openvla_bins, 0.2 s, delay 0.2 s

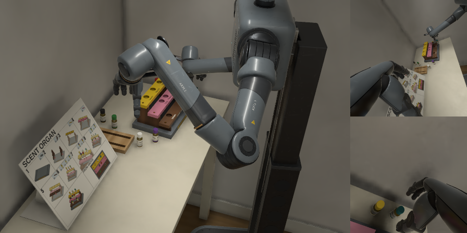R 98 -172 2265, -4 81 59, 54 -48 70, 67, tips 17 5 124, 27 88 125, 6 88 125, -13 40 66. L -126 -44 1377, -5 80 60, 29 58 -76, 96, tips 17 13 122, 29 -106 123, 6 -107 125, -18 -107 121. Base. Camera 1308, 4 -80 -59

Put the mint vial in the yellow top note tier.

128 128 128 128 128 128 175 128 128 128 128 128 128 128 128 128 128 128 128 128 128 128 128 128 128 255 128 128 128 128 128 128 128 128 128 128 128 128 128 128 128
